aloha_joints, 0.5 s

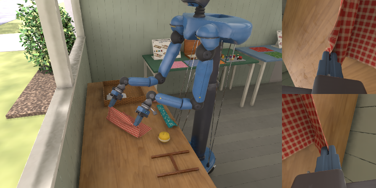R joints -9 18 84 16 -63 -113, 671 -68 121, 58 34 -74, 65 36 67, 2. L joints -17 -5 110 -30 -76 -44, 519 196 107, 58 33 -74, -65 -37 -67, 2. Torso joints 723. Base. Camera 714 1256 929, -19 -86 -48, -97 22 -2
[-0.297, -0.079, 1.925, -0.529, -1.331, -0.765, 0.02, -0.157, 0.318, 1.471, 0.273, -1.103, -1.967, 0.02, 0.723, 0.000, 0.000, 0.000]

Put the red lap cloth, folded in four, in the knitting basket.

[-0.364, -0.133, 1.947, -0.555, -1.344, -0.693, 0.04, -0.133, 0.225, 1.562, 0.279, -1.117, -1.993, 0.04, 0.723, 0.000, 0.000, 0.000]
